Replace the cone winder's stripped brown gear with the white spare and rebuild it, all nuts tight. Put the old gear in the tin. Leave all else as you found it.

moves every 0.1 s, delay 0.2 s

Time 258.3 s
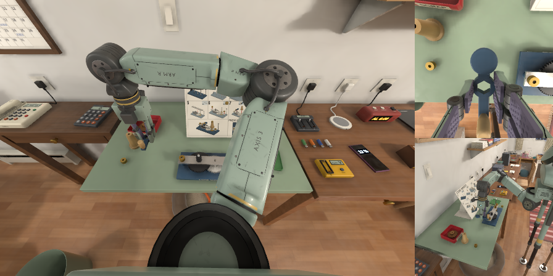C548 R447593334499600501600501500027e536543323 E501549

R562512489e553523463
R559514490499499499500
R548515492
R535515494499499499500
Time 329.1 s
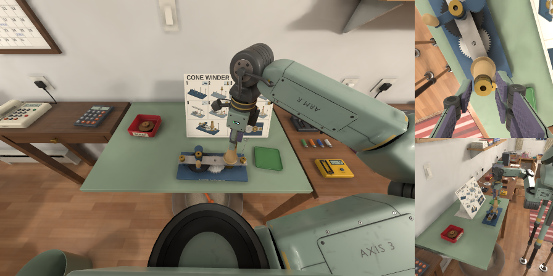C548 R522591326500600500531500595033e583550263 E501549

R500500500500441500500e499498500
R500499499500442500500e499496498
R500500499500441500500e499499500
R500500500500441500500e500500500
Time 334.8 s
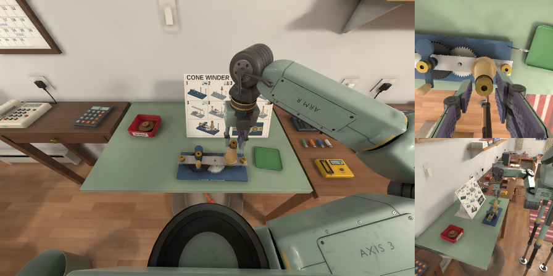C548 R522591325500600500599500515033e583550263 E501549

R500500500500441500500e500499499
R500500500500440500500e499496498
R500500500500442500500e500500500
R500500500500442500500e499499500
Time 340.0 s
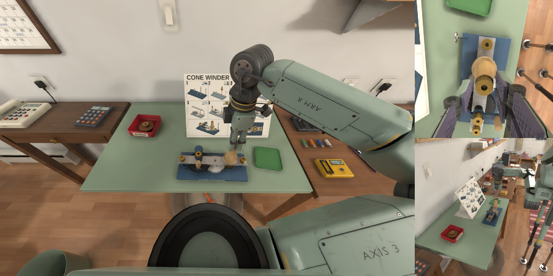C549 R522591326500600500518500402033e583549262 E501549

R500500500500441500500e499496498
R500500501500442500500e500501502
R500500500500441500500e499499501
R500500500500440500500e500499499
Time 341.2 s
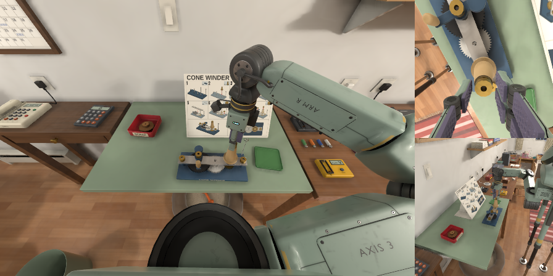C548 R522592326500600500531500595033e584551263 E501549

R500500500500442500500e500499499
R500500500500442500500e499497499
R500500500500441500500e500499499
R500500500500440500500e500503502
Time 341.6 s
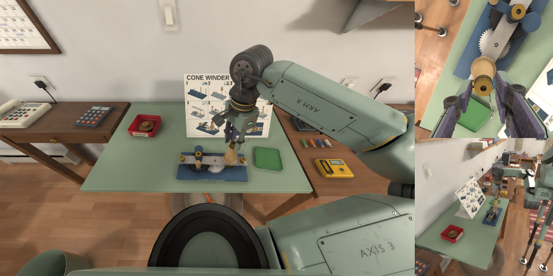C548 R522592325500600500447500584033e584550263 E501549

R500500500500441500500e500501501
R500500500500442500500e501507505
R500500500500441500500e501506504
R500500500500444500483e502511506
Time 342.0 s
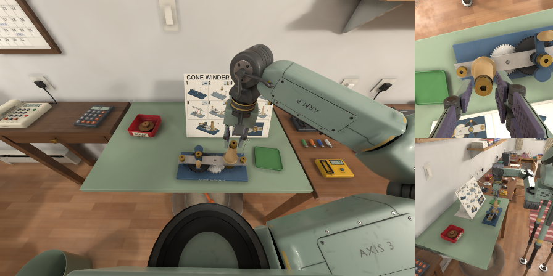C549 R522592325500600500401500513033e584550263 E501549

R500500500500465499500
R500500500
R500500500500499500500
hold
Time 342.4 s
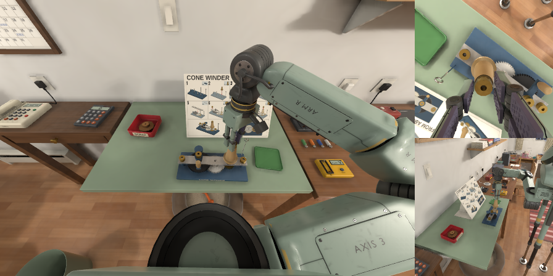C548 R522592325500600500418500443025e584555265 E501549

hold
R500500500500524500493
R500500500500548500504e494472485
R500500500500557500500
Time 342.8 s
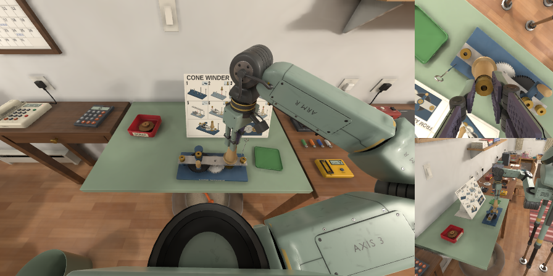C548 R522592325500600500419500442022e584555265 E501549

R500500500500559500500
R500500500500557500500e495485492
R499500500500557500500e499498500
R499500500500550500500e499497499
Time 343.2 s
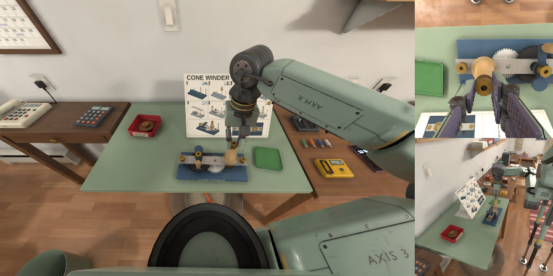C548 R522592326500600500401500516022e581543259 E501549

R499500500500544500500e500501501
R500500500500541500500e500499499
R500500500500540500500e501502501
R499500500500539500500e500499499
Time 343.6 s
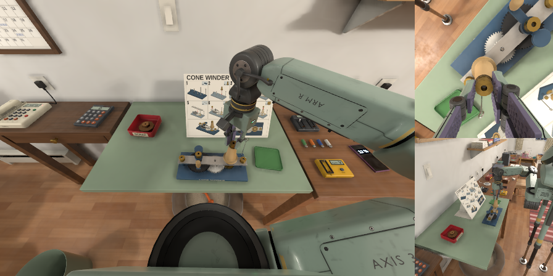C548 R522592325500600500439500579022e581542258 E501549

R499500500500539500500e501502501
R499500500500539500500e500499499
R499500500500539500500e501502501
R500500500500539500500e499498499
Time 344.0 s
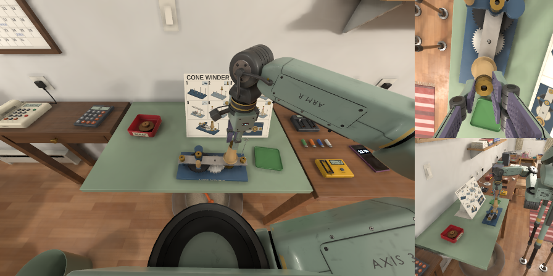C548 R522592325500600500494500600022e581542258 E501549

R500500500500539500500e501501500
R500500500500540500500e500499499
R500500500500540500500e501502501
R500500500500539500500e499498499
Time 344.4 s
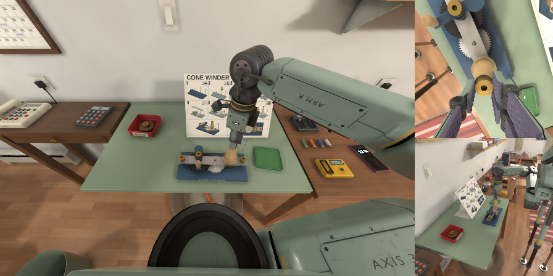C548 R522592325500600500551500586022e581542258 E501549

R500500501500540500500e500501501
R500500501500540500500e499498499
R500500500500540500500e501502501
R500500500500540500500e499498499
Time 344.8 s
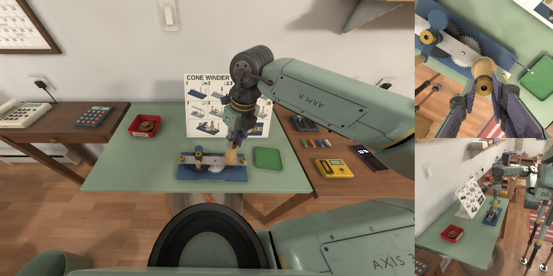C548 R522592325500600500590500543022e581541258 E501549

R500500501500538500500e501502501
R500500500500488500500e501502501
hold
hold
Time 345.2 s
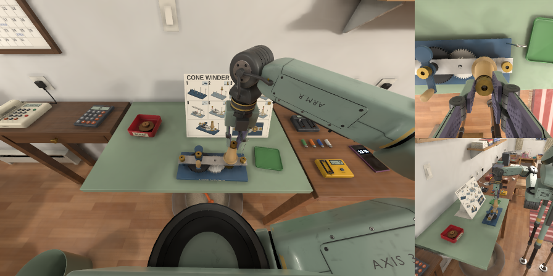C548 R522592325500600500599500486023e581542258 E501549

hold
hold
R501500500500500500490
hold
R500500500500502500500
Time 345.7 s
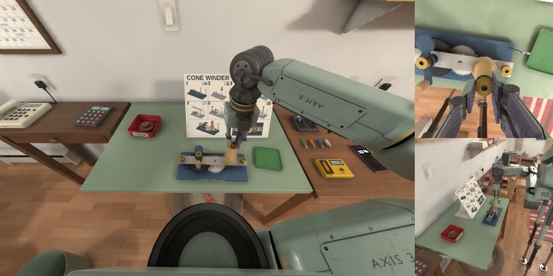C548 R522592325499600500599501510022e581542258 E501549

R500500500500507500500
R500500500500512500500e499497498
R501500500500513500500e502505502
R501500500500511500500e504511505
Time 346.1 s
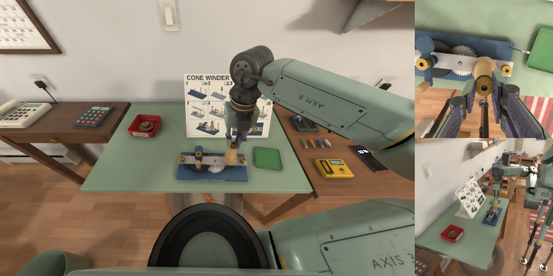C548 R522592325499600500600501506022e581541258 E501549

hold
R500500500500503500500
hold
hold
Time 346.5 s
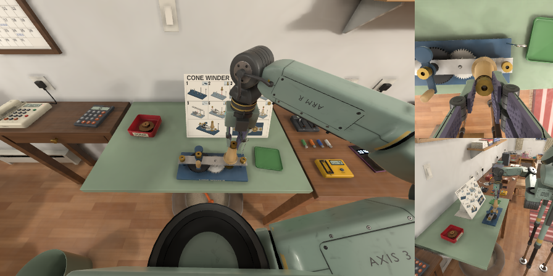C548 R522592325499600500600501492022e582544259 E501549

R501500500500501500511
hold
hold
hold
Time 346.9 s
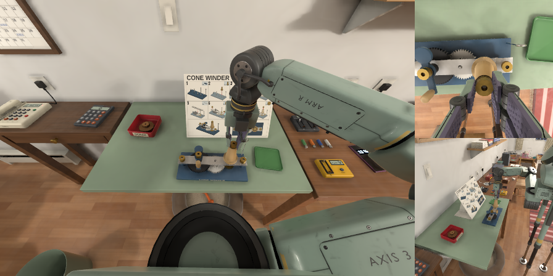C548 R522592325499600500600501491023e582544259 E501549

hold
hold
R499489500500500500505
R500478500500500500540
R500468502500500500540
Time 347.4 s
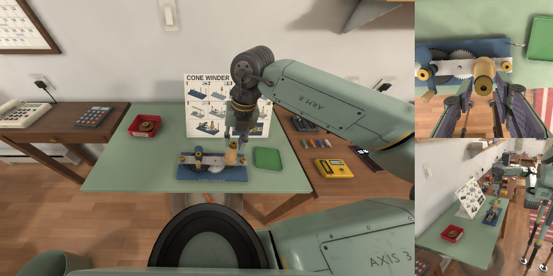C548 R522592325499600500600501490033e582544259 E501549

R501465504500500500540e495492508
R501469505500499500540e496496510
R501480503500499500540e497497507
R500489502500500500540
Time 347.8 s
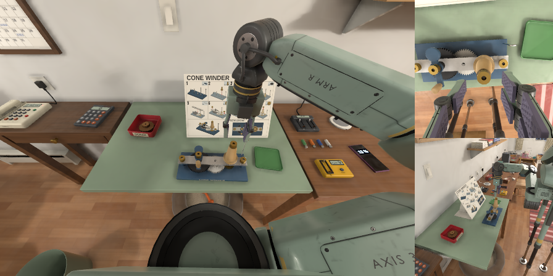C548 R522579326499600500600501490054e580540260 E501549

R500497501500500500540
R500500500500500500539
hold
R500500500
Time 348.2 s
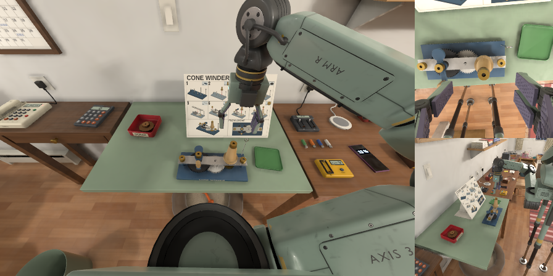C548 R522574327499600500600501491090e579539262 E501549

hold
hold
hold
hold
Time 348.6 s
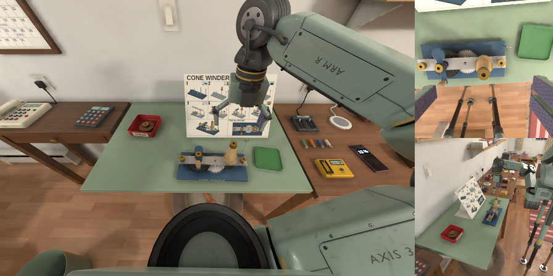C548 R522574327499600500600501491120e579539261 E501549

hold
hold
hold
hold
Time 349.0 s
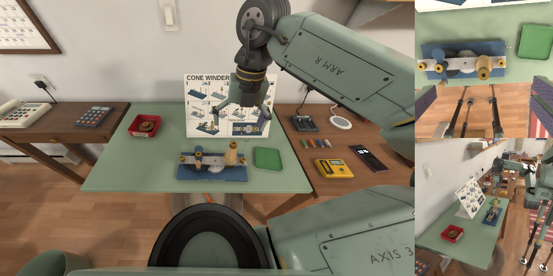C548 R522574327499600500600501491120e579539261 E501549

hold
hold
hold
hold
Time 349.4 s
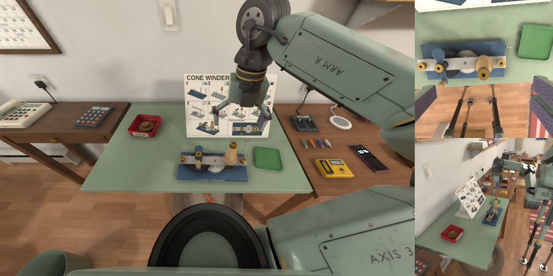C548 R522574327499600500600501491120e579539261 E501549

done
